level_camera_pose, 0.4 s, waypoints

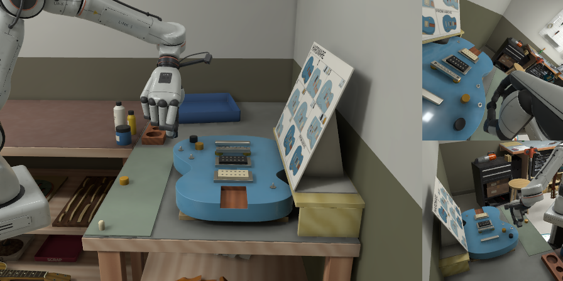R -112 409 1128, -1 100 0, -9 0 -100, 8, tips 24 45 154, 26 85 156, 9 64 89, -14 60 79, -31 60 72. Base. Camera 512, 0 35 94, 100 0 0
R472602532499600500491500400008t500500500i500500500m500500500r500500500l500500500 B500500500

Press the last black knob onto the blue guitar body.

R477606530499600501496501400000t501509497i502490496l501499501
